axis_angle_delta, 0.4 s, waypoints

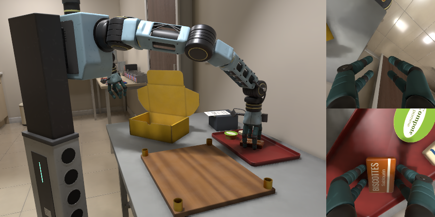R 393 -607 18, 0 0 -100, 100 9 0, 64, tips 19 -39 131, 19 42 131, -19 41 131, -19 -41 131. L 419 161 145, 20 -11 -97, 3 99 -11, 32, tips 19 24 131, 19 -24 131, -19 -24 131, -19 24 131. Base. Camera -570 -871 401, 79 57 -24, 58 -81 -4

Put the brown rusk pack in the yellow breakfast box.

right position: 0.0 0.0 -0.1; gripper: 4.1; thumb: 0.0 0.8 0.0; index: 0.0 -0.7 0.0; middle: 0.0 -0.7 0.0; ring: 0.0 0.8 0.0
left position: 0.0 0.0 0.0; gripper: 3.2; thumb: 0.0 0.0 0.0; index: 0.0 0.0 0.0; middle: 0.0 0.0 0.0; ring: 0.0 0.0 0.0
base: 0.0 0.0 0.0
